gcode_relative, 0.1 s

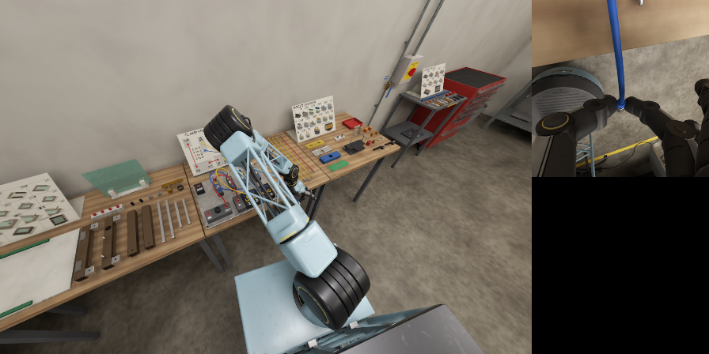R 562 -200 885, -13 -27 -95, 2 -96 27, 6, tips 0 -15 175, 30 99 175, 0 14 177, -30 99 175. Base. Head -17 49. Camera 15 179 1835, 63 -20 -75, -30 -96 0

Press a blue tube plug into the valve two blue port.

G91 G1 X-3.1 Y-0.5 Z15.1 A1.8 B-1.1 C1.8 S0.0
